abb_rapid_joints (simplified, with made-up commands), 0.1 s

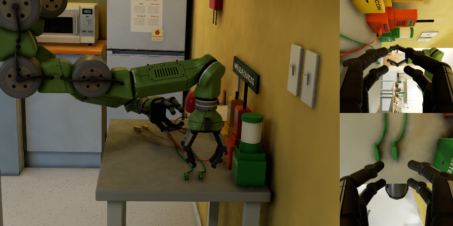R joints -9 1 76 21 42 -121 51, 558 -125 64, 0 0 -100, 100 -1 0, 39, tips 19 -28 147, 18 28 147, -18 28 147, -18 -28 147. L joints 31 -33 74 33 123 -104 104, 506 159 109, 56 -83 -2, -2 -4 100, 28, tips 18 22 147, 18 -22 147, -18 -22 147, -18 22 147. Torso joints 743. Base. Camera 353 -1448 552, 8 96 -26, 100 -7 3
T_ROB_R: MoveAbsJ [-8.5,0.6,76.3,21.4,41.8,-121.2,50.8], v10, fine, tool0;
T_ROB_R: g_MoveTo 39.4;
T_ROB_R: Set_thumb [18.8,-27.9,146.5];
T_ROB_R: Set_index [18.4,27.5,146.7];
T_ROB_R: Set_middle [-18.4,27.7,146.8];
T_ROB_R: Set_ring [-18.4,-28.1,146.6];
T_ROB_L: MoveAbsJ [30.8,-33.0,74.0,32.8,122.7,-104.4,104.1], v10, fine, tool0;
T_ROB_L: g_MoveTo 28.0;
T_ROB_L: Set_thumb [18.1,22.2,146.5];
T_ROB_L: Set_index [18.4,-21.9,146.8];
T_ROB_L: Set_middle [-18.4,-22.2,146.8];
T_ROB_L: Set_ring [-18.4,22.2,146.9];
Set_torso [743.4];
Set_base [0.0,0.0,0.0];

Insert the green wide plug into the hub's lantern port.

T_ROB_R: MoveAbsJ [-8.4,0.5,76.0,21.6,41.6,-120.9,50.0], v30, fine, tool0;
T_ROB_R: g_MoveTo 39.0;
T_ROB_R: Set_thumb [18.8,-27.7,146.5];
T_ROB_R: Set_index [18.4,27.5,147.2];
T_ROB_R: Set_middle [-18.4,28.4,147.0];
T_ROB_R: Set_ring [-18.4,-28.4,147.0];
T_ROB_L: MoveAbsJ [30.8,-32.4,73.5,31.8,124.1,-104.9,105.8], v40, fine, tool0;
T_ROB_L: g_MoveTo 27.9;
T_ROB_L: Set_thumb [18.1,22.0,146.5];
T_ROB_L: Set_index [18.4,-21.9,147.0];
T_ROB_L: Set_middle [-18.4,-22.5,146.9];
T_ROB_L: Set_ring [-18.4,22.3,147.1];
